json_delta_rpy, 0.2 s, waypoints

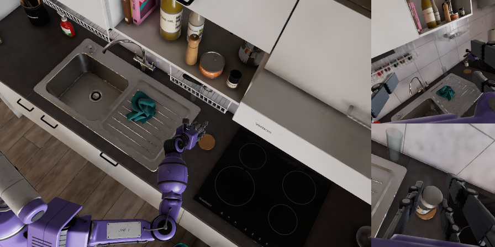R 752 -351 227, 82 -8 -56, 6 -97 22, 38. L 275 269 654, 84 -54 -7, -55 -83 -9, 128. Camera 117 -558 1650, 39 17 -91, 55 -83 8

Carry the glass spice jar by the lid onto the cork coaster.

{"right": {"position": {"x": 28.1, "y": -15.8, "z": -37.0}, "rotation": {"roll": 0.0, "pitch": 0.0, "yaw": -1.0}, "grip": 0.22}, "left": {"position": {"x": -0.1, "y": 0.1, "z": 0.0}}}
